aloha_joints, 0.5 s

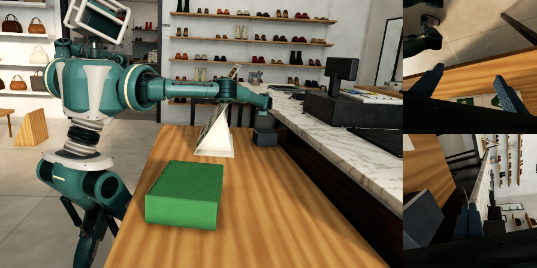R joints 97 67 -116 57 10 31 -5, 658 -516 213, 91 34 -25, 23 8 97, 0. L joints 126 45 -114 123 -66 65 -20, 369 109 212, 6 -26 -96, 100 0 6, 85. Torso joints 355. Base. Camera -905 -968 484, 86 44 -26, 46 -88 5
[2.196, 0.792, -1.983, 2.152, -1.145, 1.126, -0.353, 0.78, 1.685, 1.167, -2.018, 0.999, 0.176, 0.544, -0.091, 0.00, 0.355, 0.000, 0.000, 0.000]

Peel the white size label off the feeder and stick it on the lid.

[2.198, 0.792, -1.981, 2.151, -1.142, 1.129, -0.354, 0.78, 2.125, 1.166, -2.174, 1.027, -0.306, 0.669, 0.457, 0.00, 0.353, 0.000, 0.000, 0.000]
